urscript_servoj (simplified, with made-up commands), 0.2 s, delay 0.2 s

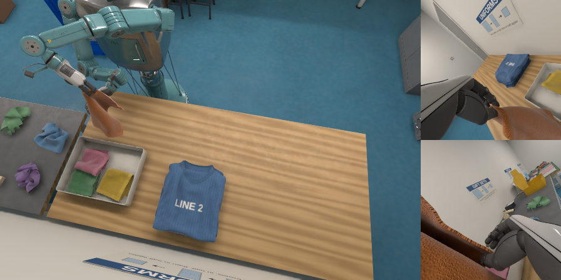R joints 42 0 -65 101 -56 -99 154, 547 -10 1011, 96 25 -10, 26 -97 0, 22, tips 16 28 125, 21 66 126, 4 66 125. L joints 137 -16 -126 38 111 -115 108, 547 60 1203, -3 6 -100, -27 -96 -5, 0, tips 11 -42 123, 23 -53 125, 3 -57 125. Torso joints 278. Base. Camera 956 658 1982, -36 -8 -93, -20 98 -1
right: servoj([0.7282, -0.0056, -1.1411, 1.7628, -0.9808, -1.7222, 2.6898])
right: rq_move(196)
right: set_thumb([0.016, 0.028, 0.125])
right: set_index([0.021, 0.066, 0.126])
right: set_middle([0.004, 0.066, 0.125])
left: servoj([2.3948, -0.2834, -2.1916, 0.6653, 1.9331, -2.0115, 1.8875])
left: rq_move(255)
left: set_thumb([0.011, -0.042, 0.123])
left: set_index([0.023, -0.053, 0.125])
left: set_middle([0.003, -0.057, 0.125])
set_torso([0.278])
set_base([0.000, 0.000, 0.0000])

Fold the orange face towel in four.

right: servoj([0.7197, -0.0035, -1.1441, 1.7544, -0.9885, -1.7215, 2.7025])
right: rq_move(197)
right: set_thumb([0.015, 0.028, 0.125])
right: set_index([0.021, 0.065, 0.125])
left: servoj([2.3950, -0.2836, -2.1916, 0.6648, 1.9333, -2.0121, 1.8884])
left: set_thumb([0.019, -0.070, 0.109])
left: set_index([0.019, -0.035, 0.116])
left: set_middle([0.005, -0.046, 0.119])
